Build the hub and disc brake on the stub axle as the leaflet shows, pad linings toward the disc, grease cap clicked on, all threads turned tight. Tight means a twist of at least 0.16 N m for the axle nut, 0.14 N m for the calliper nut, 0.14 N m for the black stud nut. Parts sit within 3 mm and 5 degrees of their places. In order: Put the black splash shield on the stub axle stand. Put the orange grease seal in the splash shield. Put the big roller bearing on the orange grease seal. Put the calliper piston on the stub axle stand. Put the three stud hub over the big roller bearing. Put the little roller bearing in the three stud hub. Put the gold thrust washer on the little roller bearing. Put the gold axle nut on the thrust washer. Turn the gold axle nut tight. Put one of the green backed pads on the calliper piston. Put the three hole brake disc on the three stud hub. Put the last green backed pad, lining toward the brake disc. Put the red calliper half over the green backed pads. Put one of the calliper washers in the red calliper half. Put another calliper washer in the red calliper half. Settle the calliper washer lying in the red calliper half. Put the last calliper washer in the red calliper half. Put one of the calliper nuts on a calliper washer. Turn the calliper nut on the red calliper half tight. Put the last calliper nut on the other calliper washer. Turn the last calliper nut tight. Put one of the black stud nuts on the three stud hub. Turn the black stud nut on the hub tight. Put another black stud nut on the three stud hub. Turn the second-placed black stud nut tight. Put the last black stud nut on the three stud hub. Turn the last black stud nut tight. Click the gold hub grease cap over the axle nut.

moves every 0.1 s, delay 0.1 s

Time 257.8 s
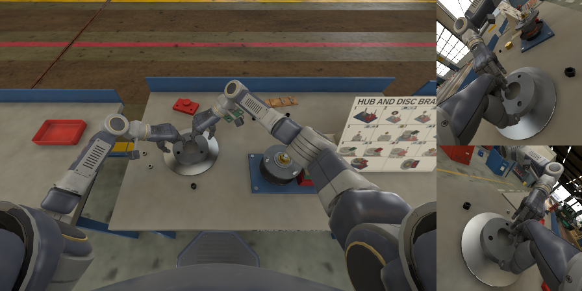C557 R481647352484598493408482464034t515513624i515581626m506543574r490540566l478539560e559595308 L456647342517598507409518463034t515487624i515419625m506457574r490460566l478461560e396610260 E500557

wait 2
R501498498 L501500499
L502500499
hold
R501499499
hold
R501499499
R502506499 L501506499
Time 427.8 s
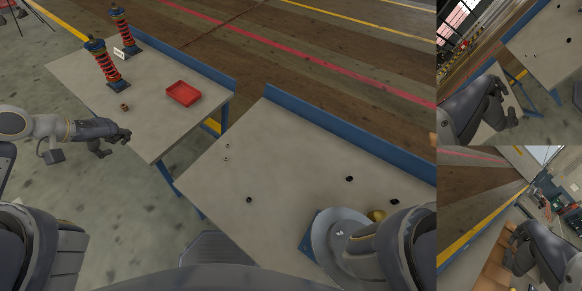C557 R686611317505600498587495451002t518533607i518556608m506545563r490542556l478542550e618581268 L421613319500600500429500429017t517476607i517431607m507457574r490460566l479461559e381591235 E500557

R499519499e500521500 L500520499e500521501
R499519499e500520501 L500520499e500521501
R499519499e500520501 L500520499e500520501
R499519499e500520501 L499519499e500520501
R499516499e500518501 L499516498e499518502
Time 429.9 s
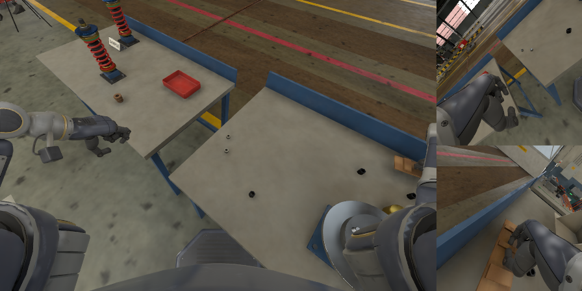C557 R686649315509599510588497452002t517534607i518556608m506545563r490543556l478542550e610601260 L421611319500600500429500429017t517476607i517431607m507457574r490460566l479461559e380591236 E500557

R499512499
hold
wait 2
Rt500504498i501494497
R500499499t500501499i500498499
Rt500499500i500501500
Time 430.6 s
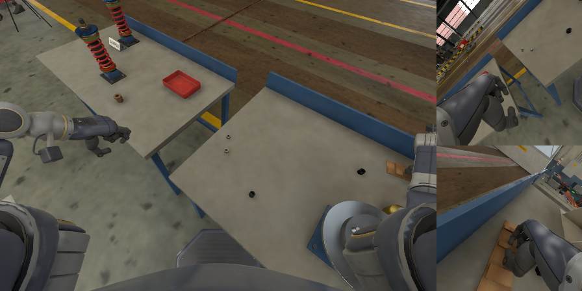C557 R687655315510599512587497451002t517534607i518556608m506545563r490543556l478542550e609603260 L421611319500600500429500429017t517476607i517431607m507457574r490460566l479461559e380591236 E500557

R500497499t500498500i500502500
R500491499t500496500i500504500
R500483499t500495500i499504500
R500474499t500492500i499510499m500499505r500498504l500498504
R499468499t500495500i499509500m500498507r500499503l500499503
R499470499i499506500m500498507r500498507l501498505
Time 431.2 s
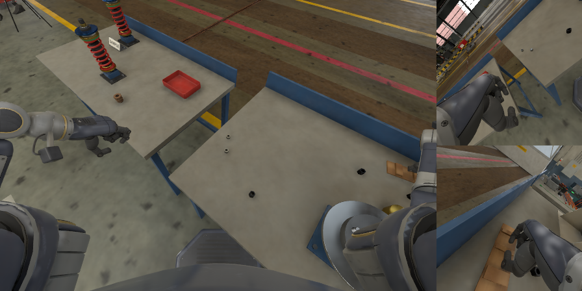C557 R687649315510599512587497451011t517527607i518563608m506545564r490542557l478541551e610602259 L421611319500600500429500429017t517476607i517431607m507457574r490460566l479461559e380591235 E500557

R499476499m500500506r500500504
R500485499m500500504r500500504l500500502
Rm500500503r500500502l500500502
Rr500500502
hold
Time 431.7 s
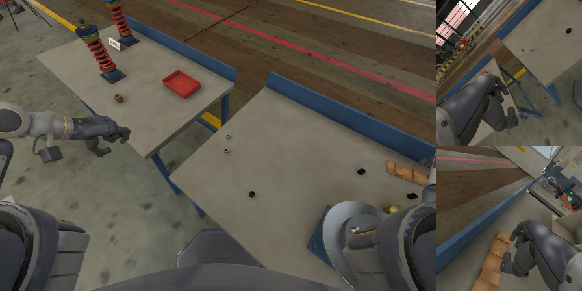C557 R687639315510599512587497451016t517525607i517569608m506543574r490541564l478540557e611599258 L421611319500600500429500429017t517476607i517431607m507457574r490460566l479461559e380591236 E500557

Rr500499501l500500502
Rr500499501
R499498499 L500498498
R499493499r500500501l501500501e502492498 L500493498e500494501
R500485499e502484498 L499486499e500486501
R500478499e501480500 L499479499e500480501
R499474499e500479501 L499475499e499477503
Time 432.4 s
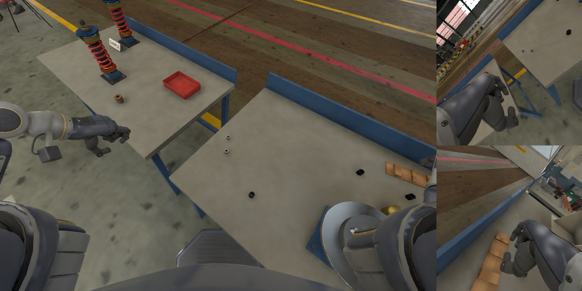C557 R687638315510599512587497451016t517525607i517569608m506543574r490540566l479539560e612599258 L421610319500600500429500429017t517476607i517431607m507457574r490460566l479461559e380590236 E500557

R499476499e500479500 L500477499e499478502
R500479499e500479500 L500480499e500480501
R500479499e500479500 L500479499e500480501
R500478499e500479500 L500478499e500479501
R499479499e500480500 L499479499e500479501
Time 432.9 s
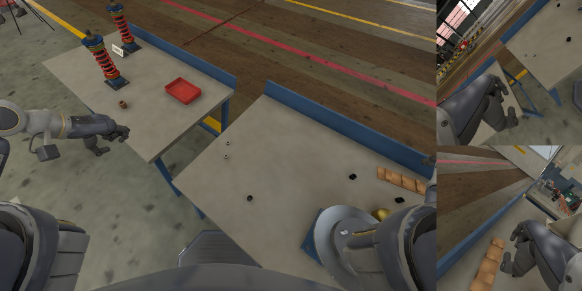C557 R687637315510599512587497451016t517525607i517569608m506543574r490540566l479539560e612599258 L421609319500600500429500429017t517476607i517431607m507457574r490460566l479461559e379590236 E500557

R499480499e500481500 L499481499e500481500
R499481499e500481500 L499482499e500482500
R500481499e499481501 L500482499e500481500
R500481499e499481501 L500481499e501481500
R499481499e499480500 L499481499e501481500
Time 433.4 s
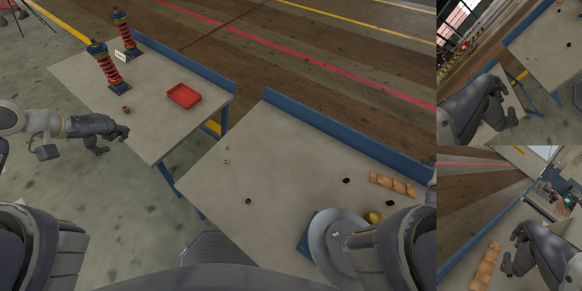C557 R687637315510599512587497451016t517525607i517569608m506543574r490540566l479539560e612599258 L421609319500600500429500429017t517476607i517431607m507457574r490460566l479461559e379590236 E500557

R499484499e499480500 L499485499e502482499
R500491499e499487500 L499491498e501488499
hold
L500500499
hold
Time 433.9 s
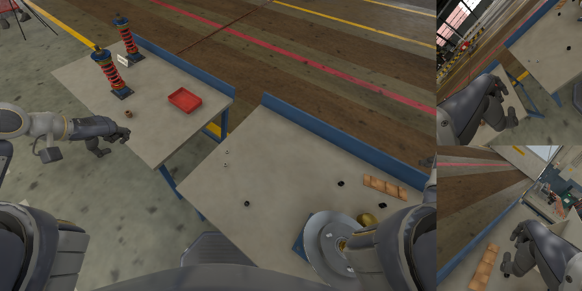C557 R687639315510599512587497451016t517525607i517569608m506543574r490540566l479539560e612599258 L421611319500600500429500429017t517476607i517431607m507457574r490460566l479461559e380591235 E500557

hold
R499498499
Lt500500501i499499502
Lt501505509i498492511
L499499499t501518516i498478517
